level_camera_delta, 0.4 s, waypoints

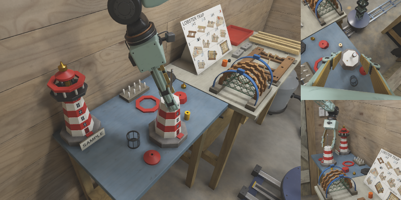R 70 471 584, 39 92 2, 5 -1 -100, 82. Camera 664, 0 64 77, 100 0 0

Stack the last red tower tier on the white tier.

R546472510500498508500
